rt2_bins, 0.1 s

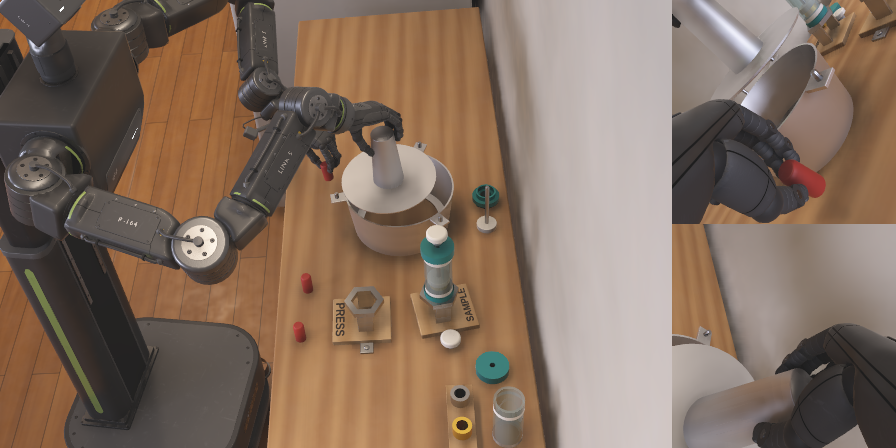R 602 60 1062, 31 2 -95, 61 77 22, 40, tips 12 14 104, 18 66 105, 3 68 105, -10 62 103, -23 63 92. L 468 148 912, 24 -1 -97, -90 38 -23, 13, tips 13 -25 104, 20 -52 105, 6 -49 105, -9 -36 47, -18 -35 42. Camera 871 -1217 2223, -20 66 -72, 98 18 -10

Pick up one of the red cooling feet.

0 131 134 126 128 127 129 175 128 128 128 128 128 128 128 128 128 128 128 128 128 128 128 128 128 128 128 128 128 253 128 128 128 128 128 128 128 128 128 128 128 128 128 128 128
